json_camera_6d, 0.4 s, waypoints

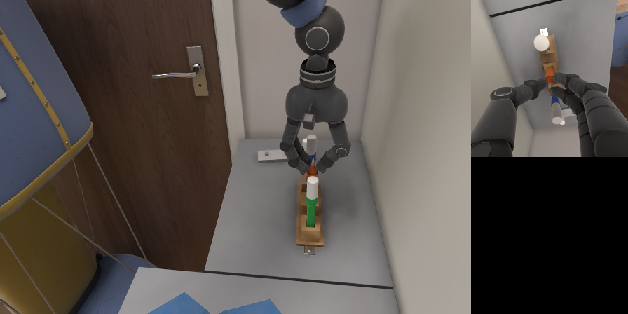R 160 10 697, 10 80 60, -91 -17 37, 11, tips 0 -17 176, 15 16 178, -15 16 178. Camera 590, -9 -79 -60
{"arm": {"position": [0.160, 0.010, 0.697], "rotation": [-0.396, 0.583, -0.710, -0.913, -0.166, 0.373], "gripper": 0.011, "thumb": [0.000, -0.017, 0.176], "index": [0.015, 0.016, 0.178], "middle": [-0.015, 0.016, 0.178]}}

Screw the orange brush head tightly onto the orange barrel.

{"arm": {"position": [0.159, 0.008, 0.697], "rotation": [0.444, 0.502, -0.743, -0.890, 0.341, -0.301], "gripper": 0.011, "thumb": [0.000, -0.017, 0.176], "index": [0.015, 0.016, 0.178], "middle": [-0.015, 0.017, 0.178]}}
